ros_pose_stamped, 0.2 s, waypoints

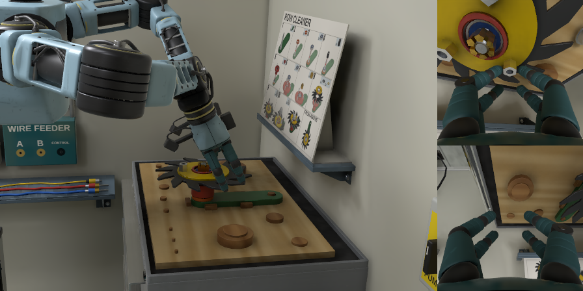R 449 -198 178, 42 0 -91, 0 100 0, 42, tips 19 -29 131, 19 29 131, -19 28 131, -19 -29 131. L 478 86 132, 36 13 -92, -33 94 0, 23, tips 19 20 131, 19 -19 131, -19 -19 131, -19 19 131. Base. Camera 217 -1198 563, 19 93 -30, 98 -19 4
right_pose: {position: {x: 0.4493, y: -0.1983, z: 0.1780}, orientation: {x: 0.000, y: 0.976, z: -0.002, w: 0.216}}
right_gripper: {position: 0.0418}
right_thumb: {thumb_x: 0.0190, thumb_y: -0.0291, thumb_z: 0.1308}
right_index: {index_x: 0.0186, index_y: 0.0289, index_z: 0.1308}
right_middle: {middle_x: -0.0186, middle_y: 0.0285, middle_z: 0.1308}
right_ring: {ring_x: -0.0186, ring_y: -0.0286, ring_z: 0.1309}
left_pose: {position: {x: 0.4785, y: 0.0865, z: 0.1324}, orientation: {x: -0.165, y: 0.967, z: 0.032, w: 0.193}}
left_gripper: {position: 0.0227}
left_thumb: {thumb_x: 0.0186, thumb_y: 0.0196, thumb_z: 0.1308}
left_index: {index_x: 0.0186, index_y: -0.0193, index_z: 0.1311}
left_middle: {middle_x: -0.0186, middle_y: -0.0191, middle_z: 0.1310}
left_ring: {ring_x: -0.0186, ring_y: 0.0190, ring_z: 0.1308}
base: {forward: 0.0000, left: 0.0000, turn_left: 0.000}

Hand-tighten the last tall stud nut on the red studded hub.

right_pose: {position: {x: 0.4493, y: -0.1983, z: 0.1780}, orientation: {x: 0.001, y: 0.976, z: 0.002, w: 0.217}}
right_gripper: {position: 0.0413}
right_thumb: {thumb_x: 0.0191, thumb_y: -0.0284, thumb_z: 0.1307}
right_index: {index_x: 0.0186, index_y: 0.0288, index_z: 0.1304}
right_middle: {middle_x: -0.0186, middle_y: 0.0288, middle_z: 0.1309}
right_ring: {ring_x: -0.0186, ring_y: -0.0289, ring_z: 0.1310}
left_pose: {position: {x: 0.4714, y: 0.0919, z: 0.1324}, orientation: {x: -0.440, y: 0.876, z: 0.088, w: 0.175}}
left_gripper: {position: 0.0222}
left_thumb: {thumb_x: 0.0186, thumb_y: 0.0195, thumb_z: 0.1307}
left_index: {index_x: 0.0186, index_y: -0.0190, index_z: 0.1311}
left_middle: {middle_x: -0.0186, middle_y: -0.0175, middle_z: 0.1301}
left_ring: {ring_x: -0.0186, ring_y: 0.0187, ring_z: 0.1303}
base: {forward: 0.0007, left: 0.0000, turn_left: -0.001}
